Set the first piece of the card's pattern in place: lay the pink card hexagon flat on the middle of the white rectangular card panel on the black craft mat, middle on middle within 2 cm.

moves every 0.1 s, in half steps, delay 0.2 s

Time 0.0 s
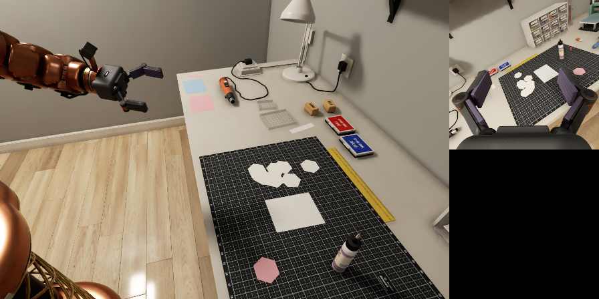C542 R456569381598509481479529407096e383524351

hold
R510506491499498502500
R527518478498496506500
R548532460497494509500
R563544448495492513500
R572552440496492518500
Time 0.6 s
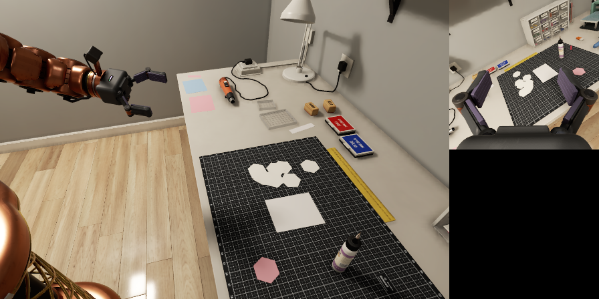C542 R460572378598511483480528406096e386524349

R572556440496490518500
R570558440496490518500e554506443
R570558440496490518500
R569560441496488518500
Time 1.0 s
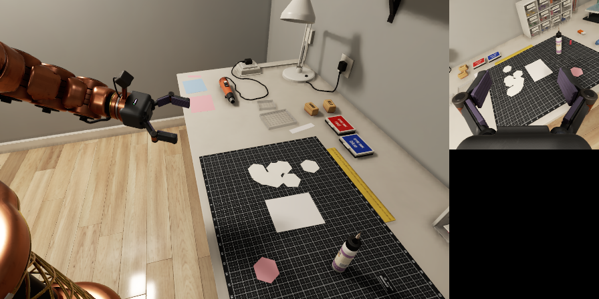C542 R475584365597521488483522404096e398526337

R568562443496488518500
R566564445494490517500
R566566445494490517500
R564568444496488518500e554524455
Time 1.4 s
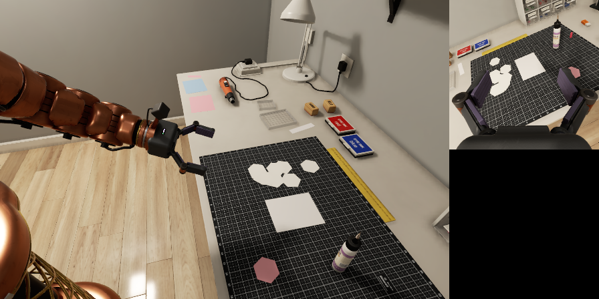C542 R490597353594532494488517402096e410529326

R561568445496488518500
R558574448496488518500
R558578450495488520500
R557578452495488520500
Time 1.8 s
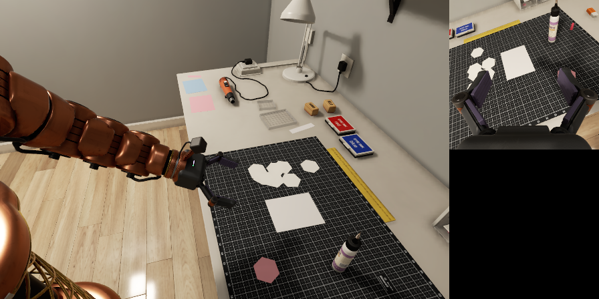C542 R504612342590543498493511401096e422535317

R551584456495486521500
R540576463496488518500
R529562472497490516500
R517538483497492509500
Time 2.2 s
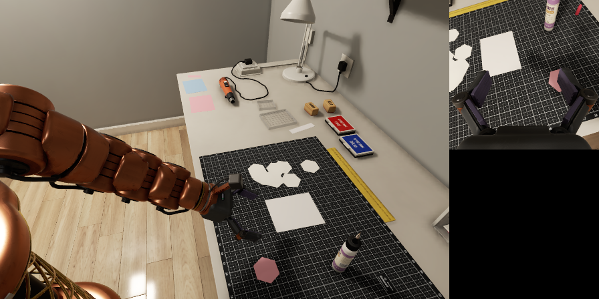C542 R516629332583556503500507400096e433544310

R508514494499496504500
hold
hold
R500504500
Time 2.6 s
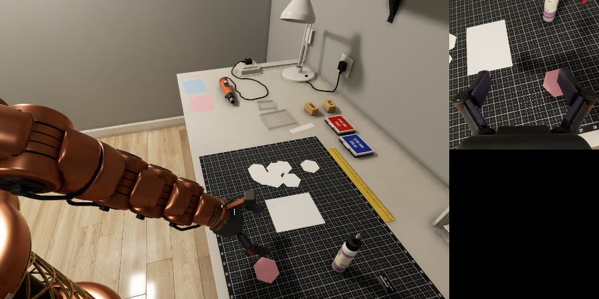C542 R519636329579561505503505400096e438550307

R503520492
R505540487
R503554484
R502556488
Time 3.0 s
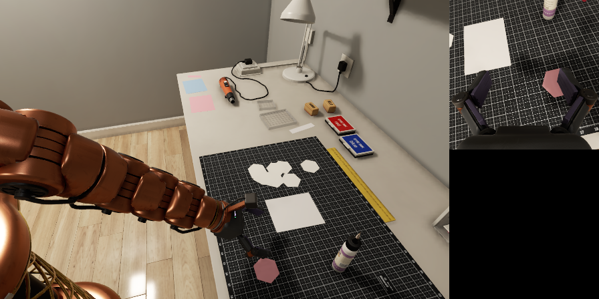C542 R520639328579561506503505400096e439551307

R503542492e511534500
R501526496e509524505
R501512498e504510501
Re501506496
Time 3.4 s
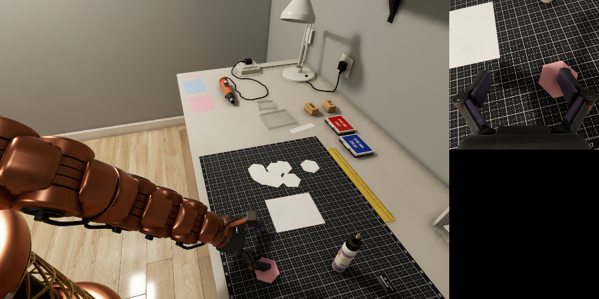C542 R520650326579561506503505400096e441561305

hold
R500500500
R500500500
hold
R500502500
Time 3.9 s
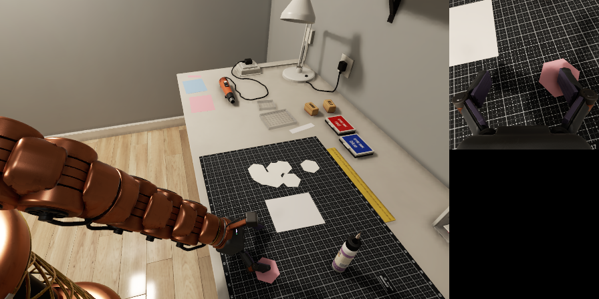C542 R520651326579561506503505400096e441562306

hold
R500504500502500501500
R502504501
R511502506
R521502514
R533502522
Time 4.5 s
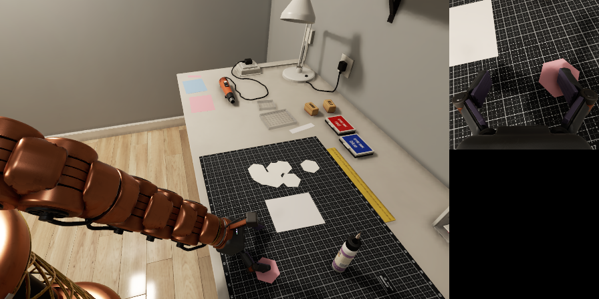C542 R521651326579561505503505400096e442562306

R541502529
R547502535
R555502538503500499500
R553502544503500499500
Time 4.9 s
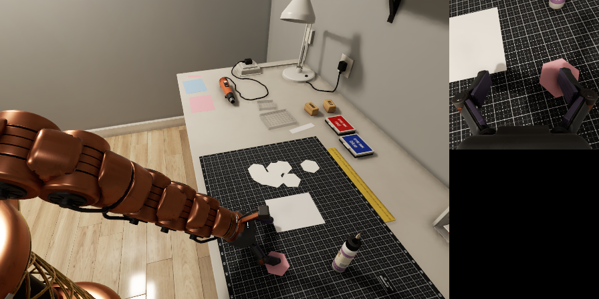C542 R528651330579561505503505400096e444564312

R554502544
R546502546
R541500546
R531500545
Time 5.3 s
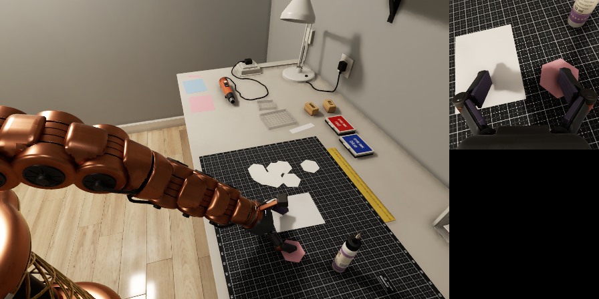C542 R539651339579561504502504400096e448569323

R524500540
R513500534
R507502528501500498500
R504504520496500499500
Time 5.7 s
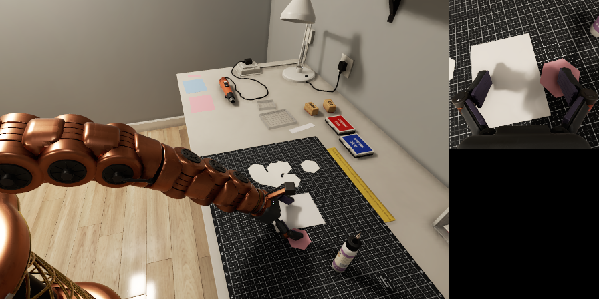C542 R544651347579561504502505400096e450573329

R504504514494500500500
R502504507496498501500
R501502504498498499500
hold
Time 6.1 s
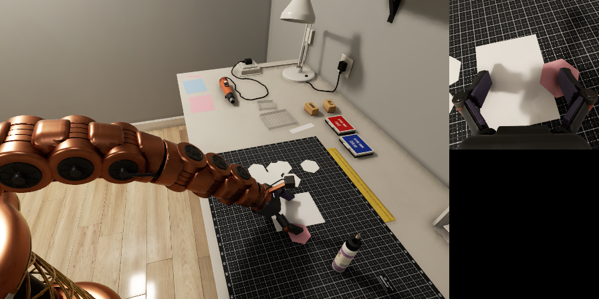C542 R545651350579561502502501400096e450575333

hold
R501502504500500500460
R499504508500500500460
R494500513500500500460
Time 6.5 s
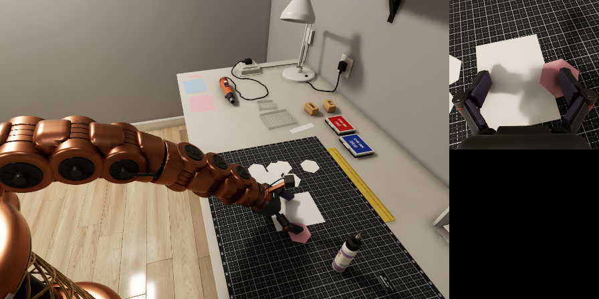C542 R545651350579561502502500400096e450575333

R490498516500500500460
R490498518500500500460
R490500518499500502460
R492500518499500502460
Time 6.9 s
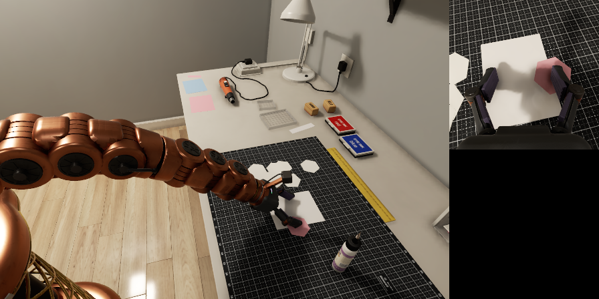C542 R543650353580560502502500400075e449575335

R494502517500500500467
R495504515
R496504511499500502500
R497504508
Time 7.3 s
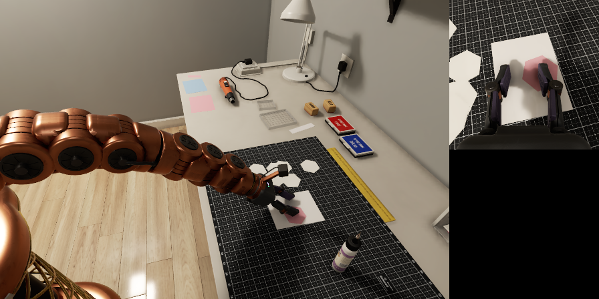C542 R542649357580560502503499400038e448574338

hold
hold
hold
R494474500499502502540
R487442500499502502540
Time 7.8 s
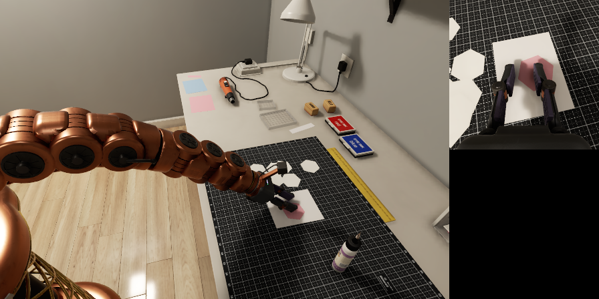C542 R542649359579561502503499400029e447574340

R469414498501500504540
R453414496502500505540
R448426497501502504540
R453450496499502504540
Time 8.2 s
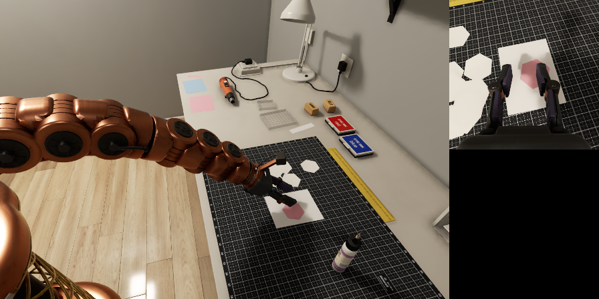C542 R538639359579562501502499400041e444563339

R473470499499502504538
R489492496
hold
R498498499
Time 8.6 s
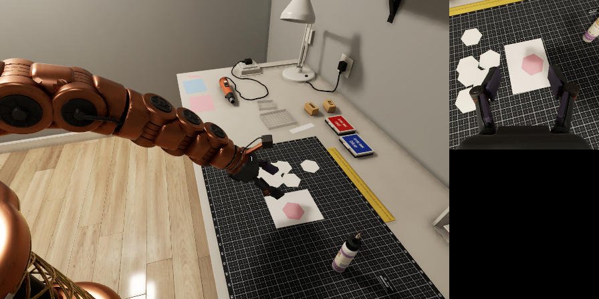C542 R529627359578563501502499400076e438550338

hold
hold
hold
hold
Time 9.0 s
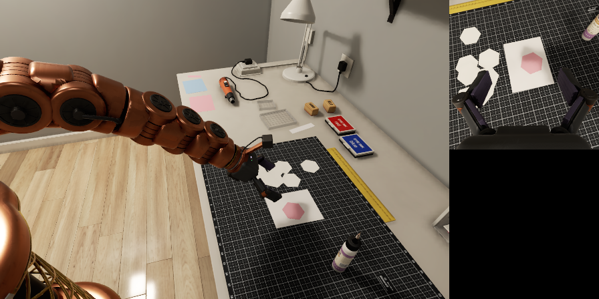C542 R529627359577564501501499400096e438549338

hold
hold
hold
hold
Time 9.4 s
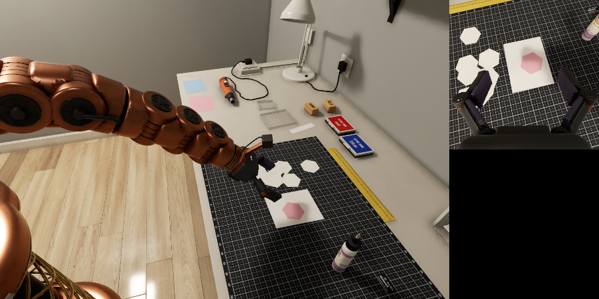C542 R529627359577564501501499400096e438549338

hold
hold
hold
hold
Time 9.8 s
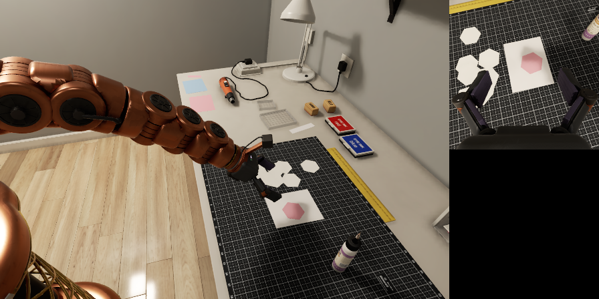C542 R529627359577564501501499400096e438549338

done
